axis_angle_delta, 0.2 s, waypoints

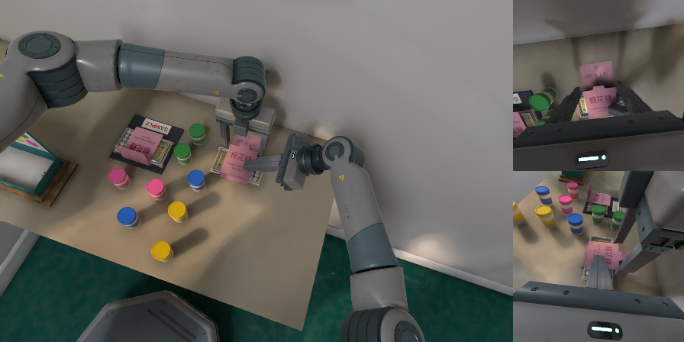R 663 4 839, -21 72 -66, 96 29 0, 0. L 706 50 835, 0 0 -100, 28 -96 0, 88. Base. Camera 356 -167 1566, 38 18 -91, 54 -84 6

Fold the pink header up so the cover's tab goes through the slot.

right position: 0.0 0.0 -0.6; rotation: -0.08 -0.36 -0.93 0.5; gripper: 0.0
left position: 2.2 0.5 0.0; rotation: -0.12 0.01 -0.99 0.5
base: 0.0 0.0 0.0
